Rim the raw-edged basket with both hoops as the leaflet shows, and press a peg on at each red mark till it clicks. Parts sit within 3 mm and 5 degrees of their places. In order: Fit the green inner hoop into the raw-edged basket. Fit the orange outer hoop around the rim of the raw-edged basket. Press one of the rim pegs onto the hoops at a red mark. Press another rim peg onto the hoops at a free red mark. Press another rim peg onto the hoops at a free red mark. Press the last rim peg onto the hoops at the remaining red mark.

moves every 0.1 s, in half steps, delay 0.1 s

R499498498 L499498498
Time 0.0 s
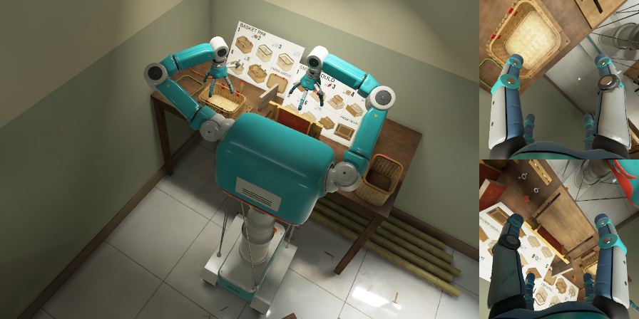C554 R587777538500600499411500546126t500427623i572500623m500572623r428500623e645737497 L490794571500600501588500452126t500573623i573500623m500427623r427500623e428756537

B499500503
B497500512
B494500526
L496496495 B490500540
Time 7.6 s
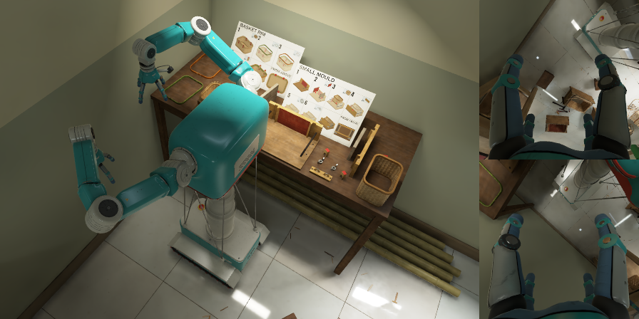C554 R420777539501600500447500415126t500427623i572500623m500572623r428500623e466737593 L380794445500600500554500584126t500573623i573500623m500427623r427500623e409757380

R506496498
hold
hold
L501498497
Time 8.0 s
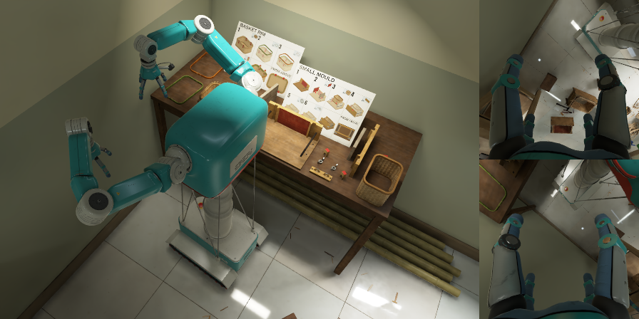C554 R421777542501600500443500418126t500427623i572500623m500572623r428500623e470737594 L377794450499600500558500581126t500573623i573500623m500427623r427500623e402757385

hold
hold
L502498499
R501496497 L501498497
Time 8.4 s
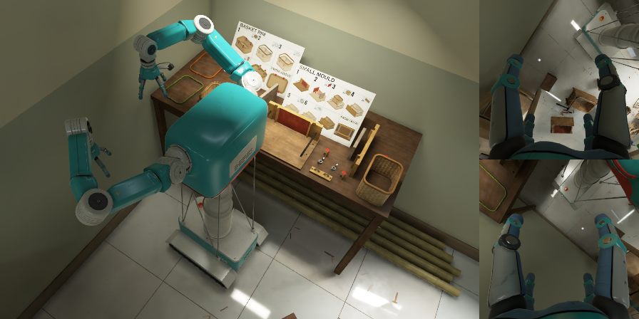C554 R421777542501600500443500418126t500427623i572500623m500572623r428500623e470737594 L376794451499600500558500581126t500573623i573500623m500427623r427500623e402757385

hold
R503500501t500504500i496500500m500496500r504500500 B500500500
R502514514500504500500t500512500i488500500m500488500r512500500
R500530533500510500500t500512500
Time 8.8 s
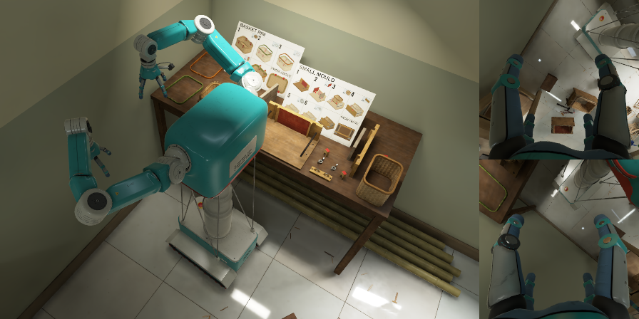C554 R421777543500600500442500419126t500430623i570500624m500570624r430500624e470737595 L376794452499600500559500581126t500573623i573500623m500427623r427500623e401757385

R502544547500516500500t500510499i490500499m500490499r510500499 L505498496
R503558558500518500500t500506499i490500499m500490499r510500499
R500572571500522500500t500505500i489500500m500489500r511500500 L503498497500498500500
R501578579500524500500t500505500i488500500m500488500r512500500
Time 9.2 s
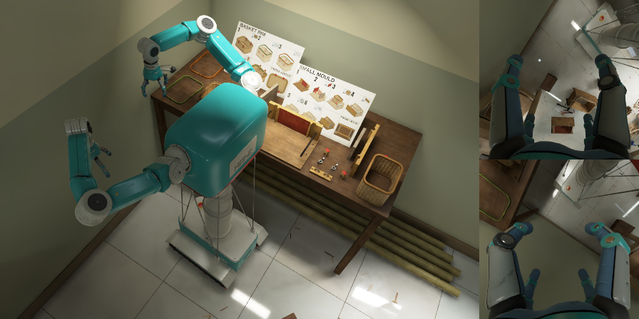C554 R421788554501600500433500426099t500443623i555500623m500555623r445500623e473742603 L376794451499600500559500581126t500573623i573500623m500427623r427500623e401757385

R503578582500526500500t500506500i487500500m500487500r513500500e531538554 L502496499500500500500
R504578582501526502500t500507500i488500500m500488500r512500500e533534549 L503496501
R504578582501526502500t500508500i488500500m500488500r512500500
R503580584500526500500t500509500i488500500m500488500r512500500
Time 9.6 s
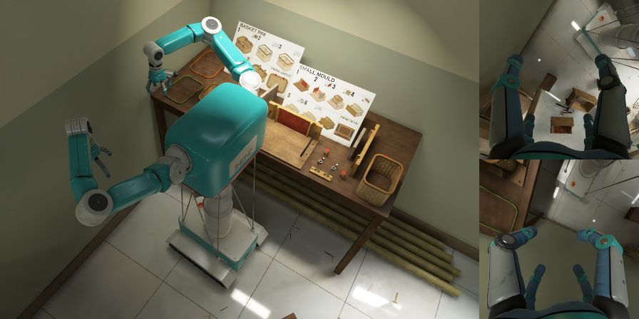C554 R421806572500600500420500440077t500451623i541500623m500541623r459500623e479751614 L377794450499600500558500581126t500573623i573500623m500427623r427500623e402757385

R502578582500526500500t500509500i488500500m500488500r512500500 L499498503
R501578581500526500500t500512500i488500500m500488500r512500500
R502578582502524499500t500512500i488500500m500488500r512500500
R502578582503524501500t500512500i495500500m500495500r505500500
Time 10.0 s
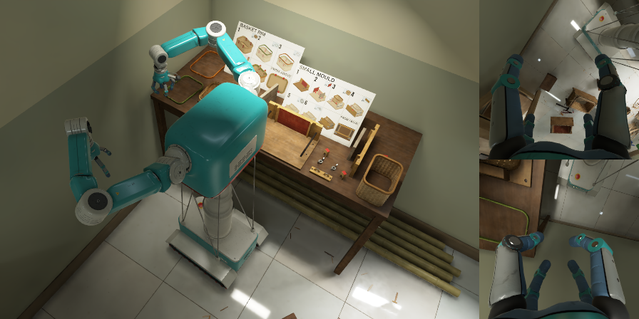C554 R422826592501600500409500459047t500465623i526500623m500526623r474500623e486763624 L376794451500600500558500581126t500573623i573500623m500427623r427500623e402757385

R502578582501526502500t500512500i495500500m500495500r505500500e522538521
R501578581500526500500t500505499i493500498m500493498r507500498
R501572574500522500500t500516493i474500487m500474487r526500487
R501564565501520502500t500504499i498500499m500498499r502500499
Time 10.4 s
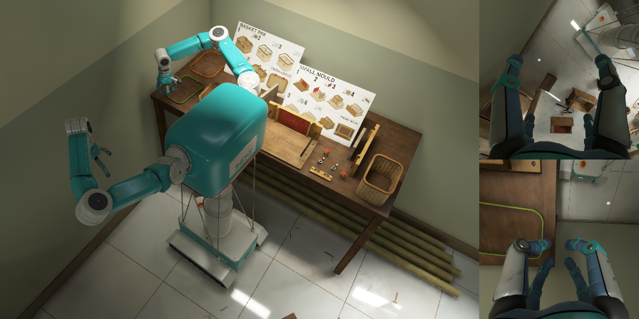C554 R422843609500600500403500476023t500478621i514500620m500514620r486500620e490772628 L376794451500600500558500581126t500573623i573500623m500427623r427500623e402757385

R502550552501516502500t500513494i484500491m500484491r516500491
R502534539502512499500t500496504i512500506m500512506r488500506
R502516519i511500505m500511505r489500505
R500502504500502500500t500494504
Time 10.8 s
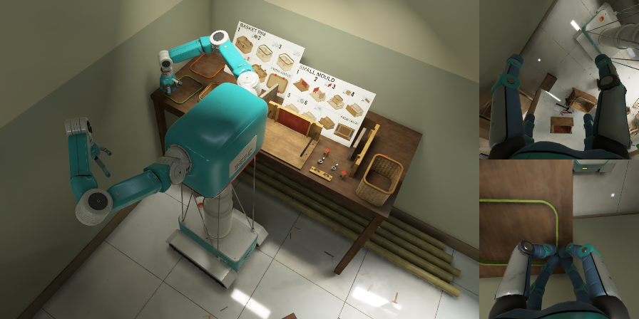C554 R422851618501600500401501485015t500483621i511500620m500512620r489500620e491777628 L376794451500600500558500581126t500573623i573500623m500427623r427500623e402757385

hold
hold
hold
hold
